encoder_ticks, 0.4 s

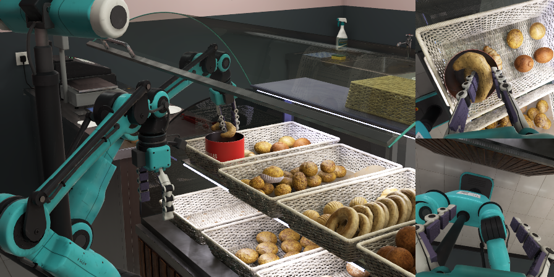R joints -27 -43 65 0 90 27, 171 -108 156, 0 0 -100, 0 -100 0, 116. L joints 20 41 69 -5 71 66, 704 442 149, 28 18 -94, 96 -12 26, 31. Torso joints 43. Camera -374 -1355 725, 46 84 -28, 87 -49 -2
1745,1562,2782,2048,3072,2351,116,2273,2517,2839,1993,2856,2793,31,43

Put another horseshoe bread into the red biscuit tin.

1745,1563,2782,2048,3072,2351,116,2272,2477,2984,1993,2857,2795,30,43
